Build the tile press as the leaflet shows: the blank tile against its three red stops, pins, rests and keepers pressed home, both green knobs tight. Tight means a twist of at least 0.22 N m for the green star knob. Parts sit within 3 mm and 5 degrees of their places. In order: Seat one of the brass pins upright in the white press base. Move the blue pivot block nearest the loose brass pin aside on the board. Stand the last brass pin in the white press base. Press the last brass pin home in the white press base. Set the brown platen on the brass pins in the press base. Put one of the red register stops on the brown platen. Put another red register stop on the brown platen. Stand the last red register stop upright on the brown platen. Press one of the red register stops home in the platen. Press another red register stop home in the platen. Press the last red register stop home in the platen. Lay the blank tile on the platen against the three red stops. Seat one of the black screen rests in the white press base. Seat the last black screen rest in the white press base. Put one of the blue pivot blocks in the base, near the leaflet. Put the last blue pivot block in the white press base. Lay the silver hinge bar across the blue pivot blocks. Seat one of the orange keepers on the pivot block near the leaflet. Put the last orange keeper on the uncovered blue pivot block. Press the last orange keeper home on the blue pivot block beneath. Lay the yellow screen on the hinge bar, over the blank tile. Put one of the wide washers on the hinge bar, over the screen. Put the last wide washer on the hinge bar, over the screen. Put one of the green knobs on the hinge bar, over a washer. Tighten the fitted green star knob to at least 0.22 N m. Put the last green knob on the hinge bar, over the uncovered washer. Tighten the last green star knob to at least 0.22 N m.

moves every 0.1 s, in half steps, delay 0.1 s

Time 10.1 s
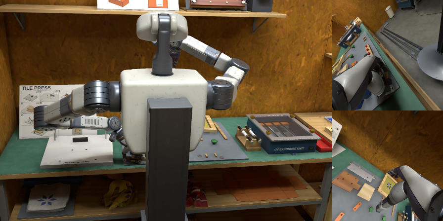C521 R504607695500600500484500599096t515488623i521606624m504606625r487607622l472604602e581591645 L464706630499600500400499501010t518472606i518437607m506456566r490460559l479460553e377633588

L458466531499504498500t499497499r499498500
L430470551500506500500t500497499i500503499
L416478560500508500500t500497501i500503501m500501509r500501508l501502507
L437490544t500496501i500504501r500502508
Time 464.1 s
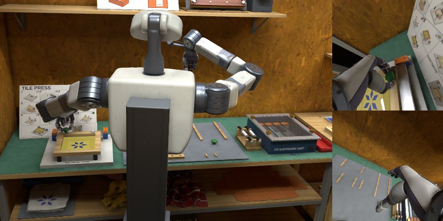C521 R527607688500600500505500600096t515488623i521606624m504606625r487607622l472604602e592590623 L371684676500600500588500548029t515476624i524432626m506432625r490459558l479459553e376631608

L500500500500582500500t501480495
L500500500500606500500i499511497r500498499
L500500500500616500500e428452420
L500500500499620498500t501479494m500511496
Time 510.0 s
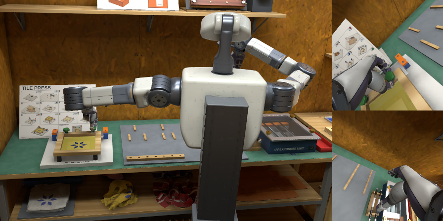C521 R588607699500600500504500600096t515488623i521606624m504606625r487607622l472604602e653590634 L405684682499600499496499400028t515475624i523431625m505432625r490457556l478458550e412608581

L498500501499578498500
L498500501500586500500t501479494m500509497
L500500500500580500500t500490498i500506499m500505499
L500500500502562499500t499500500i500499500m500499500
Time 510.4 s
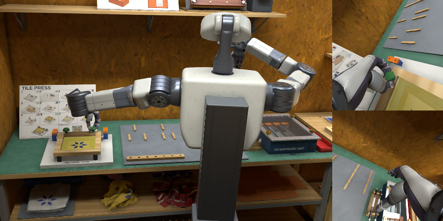C521 R587607699500600500504500600096t515488623i521606624m504606625r487607622l472604602e653590634 L405684682500600500448500415028t515475624i523431625m505432625r490457556l478458550e415616587

Lt500502500i500497500m500498500
L500500500501502502500t500504500i500496500m500496500
L499502498499464503500t500505500i500494500m500494500r500501502l500501502
L499500498498432501500t500505500i500496500m501495500r500501504l500501503
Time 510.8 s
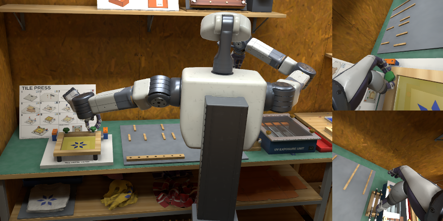C521 R587607699500600500504500600096t515488623i521606624m504606625r487607622l472604602e653590634 L405684682500600500435500424035t515479624i524428626m505429625r490457556l478458551e418620593

L499500498500414500500t500503500r500503505l501502506
L502498499500416500500t500501500r500501506l500501504
L503500501502426499500
L503500501502432499500r500499503l500500502
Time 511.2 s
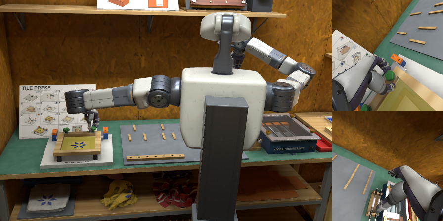C521 R587607699500600500504500600096t515488623i521606624m504606625r487607622l472604602e653590634 L405684681499600499481499402042t515482624i524425626m506425625r490460562l478460556e413612583

L501502502502434499500r500500502
L501500502500434500500r500500502
L500498500500434500500l500500502
L500500500500432500500r500501501
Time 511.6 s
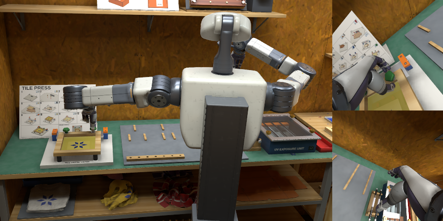C521 R587607699500600500504500600096t515488623i521606624m504606625r487607622l472604602e653590634 L405684682500600499524499403042t515482624i524425626m506425625r490459565l478460558e412607581

L499500503500416500500
L499500503500396500500l501501501
L497498504501384502500
L498498501501378502500
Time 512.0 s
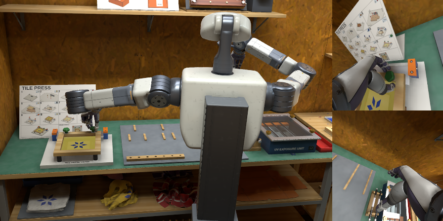C521 R587607699500600500504500600096t515488623i521606624m504606625r487607622l472604602e653590634 L406684682501600500574499432042t515482624i524425626m506425625r490460566l479461560e413612584

L498500501500378500500
L500500500500378500500
L501500502498378501500
L503502501497382499500t500496500i500504500m500503500
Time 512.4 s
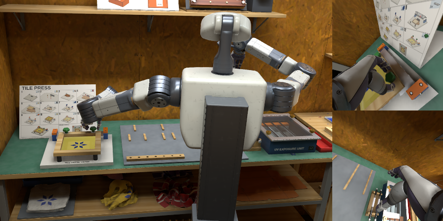C521 R587607699500600500504500600096t515488623i521606624m504606625r487607622l472604602e653590634 L405684682500600501600500507042t515482624i524425626m506425625r490460566l479461560e422627597

L504502500497404499500t500495500i500506500m500504500
L504502498497432499500t500495500i500506500m500504500
L504500498497464499500t500495500i500506500m500504500
L501500497500484500500t500496500i500506500m500504500
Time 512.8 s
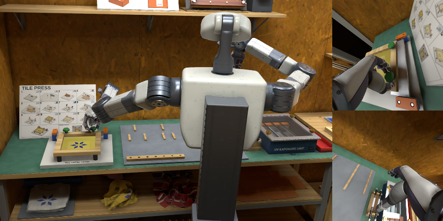C521 R588607699500600500504500600096t515488623i521606624m504606625r487607622l472604602e653590634 L405684682500600500580500560033t515478624i524430626m506429625r490460566l479461560e435632614

L499500498500496500500t500501500i500501500m500504500
Lm500505500
Lt501490498i499506498m500502499l500500499
L503500501500506500500t502480495i499511497m500505497r500500497l500500498
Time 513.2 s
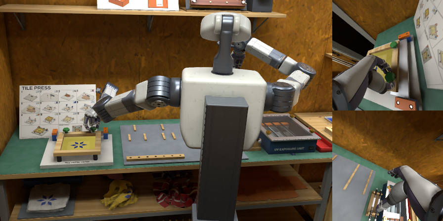C521 R587607699500600500504500600096t515488623i521606624m504606625r487607622l472604602e653590634 L405684682500600500577500563032t515479625i524432626m506432626r490460566l479461560e436632616

L501500502500516500500t502479495m500506497l501500497
L500500500500538500500t501482496r500500497
L497500499500572500500t501482496m500507498r500500497l501499497e450490436
L499500498500602500500t501482495i498511497r500500497
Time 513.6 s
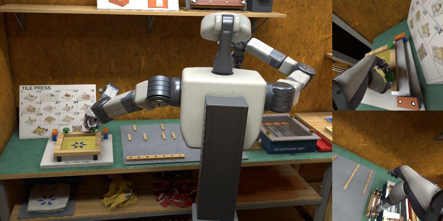C521 R588607699500600500504500600096t515488623i521606624m504606625r487607622l472604602e653590634 L405684682500600500587500549028t515476624i524433625m506432625r491460563l479461557e434632613

L499500498500616500500t502480495m500508498r500500497l500500498
L499500498500620500500t502477494i498513497m500509497r500500497l500500498
L499500498500620500500t502475492i498514496m499510496l500500498
L499500498499620498500r499499498l500499498
